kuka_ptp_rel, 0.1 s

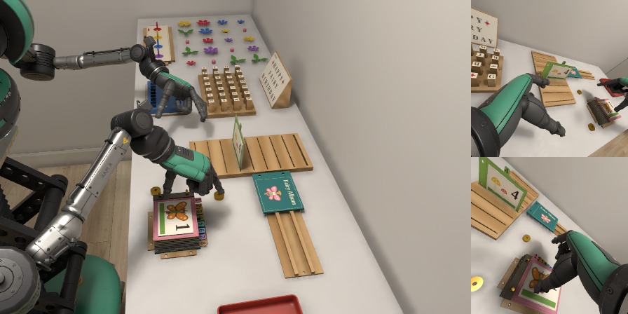R joints 54 44 -53 121 32 -87 57, 499 -120 81, 1 -1 -100, 100 4 1, 72, tips 15 -12 123, 15 106 124, 6 44 74, -10 40 66, -22 39 59. L joints 2 45 1 116 84 -50 35, 475 178 87, -3 -88 -48, -99 -4 12, 96, tips 15 12 123, 24 -106 124, 6 -106 125, -10 -41 66, -22 -40 59. Torso joints 223. Base. Camera 502 -804 719, 10 78 -62, 99 -11 2

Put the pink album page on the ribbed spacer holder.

R: PTP_REL {A1 -1.10, A2 2.21, A3 -0.04, A4 2.67, A5 0.06, A6 0.15, A7 1.34}
R: GRIP(72.2)
L: PTP_REL {A1 0.02, A2 -0.04, A3 -0.04, A4 -0.11, A5 0.04, A6 0.00, A7 -0.10}
